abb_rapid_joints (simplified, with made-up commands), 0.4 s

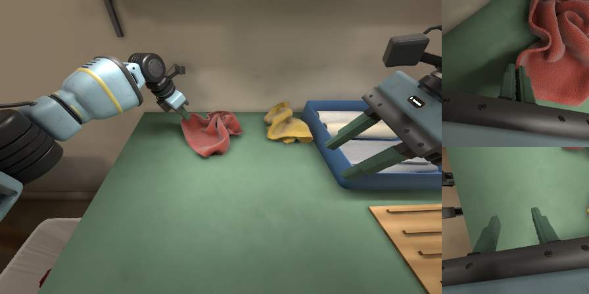R joints 143 65 -82 126 119 -81 -26, 404 -200 213, 8 42 -90, 100 -1 9, 51. L joints 120 19 -79 51 90 -72 -17, 734 127 67, 26 -32 -91, -74 -67 2, 4. Torso joints 312. Base. Head 0 45. Camera 225 0 415, 71 0 -71, 0 -100 0
T_ROB_R: MoveAbsJ [143.3,64.8,-82.4,125.7,118.9,-80.6,-25.8], v10, fine, tool0;
T_ROB_R: g_MoveTo 50.5;
T_ROB_L: MoveAbsJ [119.7,18.7,-79.3,51.3,89.5,-72.2,-16.9], v10, fine, tool0;
T_ROB_L: g_MoveTo 3.8;
Set_torso [312.5];
Set_base [0.0,0.0,0.0];
Set_head [0.0,45.0];

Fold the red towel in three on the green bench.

T_ROB_R: MoveAbsJ [143.6,64.7,-82.2,125.6,119.2,-80.9,-25.7], v10, fine, tool0;
T_ROB_L: MoveAbsJ [123.8,24.2,-80.5,64.2,91.0,-74.8,-10.8], v150, fine, tool0;
T_ROB_L: g_MoveTo 4.4;
Set_torso [309.9];
Set_head [0.0,44.8];
